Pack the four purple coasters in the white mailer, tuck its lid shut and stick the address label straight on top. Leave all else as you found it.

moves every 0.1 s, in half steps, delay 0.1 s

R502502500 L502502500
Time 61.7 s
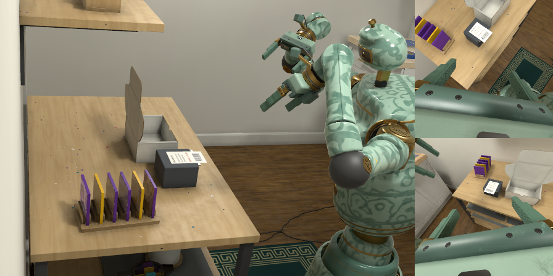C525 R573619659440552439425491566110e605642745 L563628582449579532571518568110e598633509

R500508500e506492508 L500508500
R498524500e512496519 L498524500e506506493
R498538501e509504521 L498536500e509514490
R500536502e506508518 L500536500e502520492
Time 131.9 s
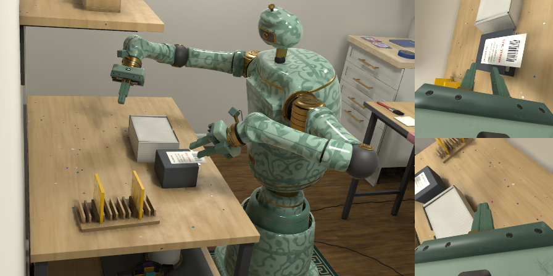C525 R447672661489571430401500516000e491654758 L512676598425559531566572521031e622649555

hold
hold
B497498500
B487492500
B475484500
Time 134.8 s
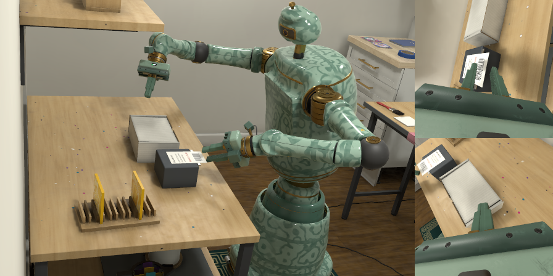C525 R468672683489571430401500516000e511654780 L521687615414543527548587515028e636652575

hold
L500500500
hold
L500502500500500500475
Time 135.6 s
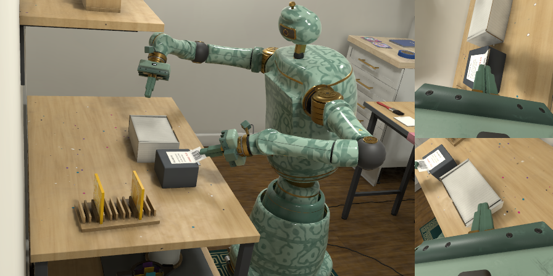C525 R468672683489571430401500516000e511654780 L518685614413541527546588514000e634652575

hold
L505508503
L508500503
L511484505
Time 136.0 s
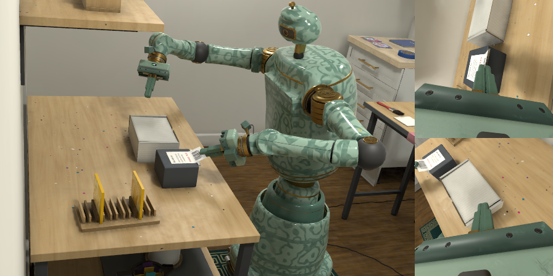C525 R468672683489571430401500516000e511655780 L518685614413542527546587514000e635652575

L515466506503500492500
L512446504504498488500
L505434503506500482500
L505428503507500480500
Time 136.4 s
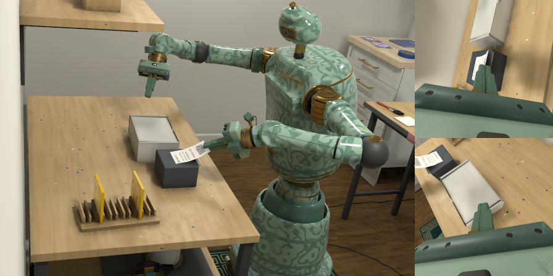C525 R468671683489571430401500516000e511654780 L521676615416547527553583517000e635650575

L505430503507500480500
L505448503505500486500
L503468502504500491500
L502486501
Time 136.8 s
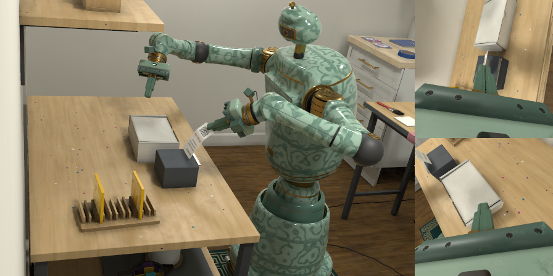C525 R468672683489571430401500516000e511654780 L522663616422556530562576520000e632649575

hold
hold
L487502511500500497500
L470502525501502496500
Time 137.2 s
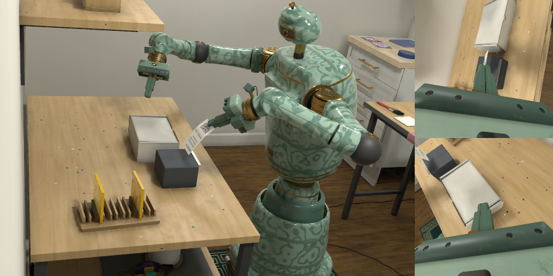C525 R468672683489571430401500516000e511654780 L521661616424557530564574521000e628649574

L447504546502502494500e422494496
L431504562501502491500e394484503
L424502569501502491500e383486512
L423500570503502490500e383484522
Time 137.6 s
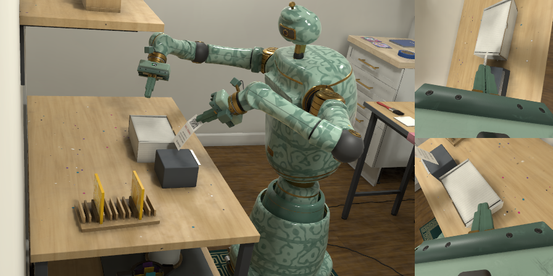C525 R468671683489571430401500516000e511654780 L509661627428561533569570520000e607647575

L422500567503500490500
L422498567501500491500
L425498567503502492500
L427500564503502492500
